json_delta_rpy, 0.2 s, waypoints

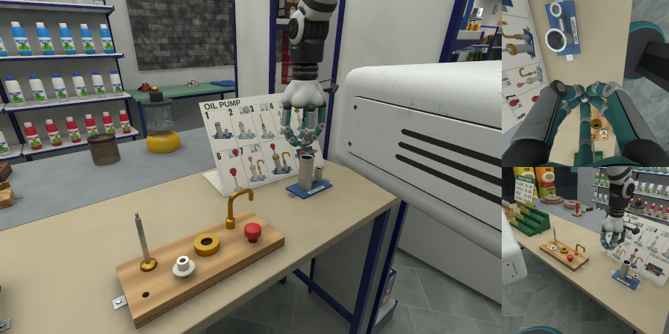R 542 24 201, -1 0 -100, -73 68 1, 17, tips 0 -16 146, 15 -5 146, 10 13 146, -10 14 146, -16 -5 146. Camera -13 351 420, 86 -30 -42, -33 -94 -1

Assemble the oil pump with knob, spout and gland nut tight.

{"arm": {"position": {"x": 38.6, "y": -37.3, "z": -4.0}, "rotation": {"roll": -0.1, "pitch": -0.1, "yaw": -3.4}, "grip": 0.02, "thumb": {"thumb_x": 0.0, "thumb_y": 10.0, "thumb_z": -5.2}, "index": {"index_x": -14.2, "index_y": 4.6, "index_z": -8.1}, "middle": {"middle_x": -8.5, "middle_y": -12.4, "middle_z": -8.3}, "ring": {"ring_x": 8.4, "ring_y": -11.3, "ring_z": -7.3}, "little": {"little_x": 14.2, "little_y": 4.7, "little_z": -8.2}}}
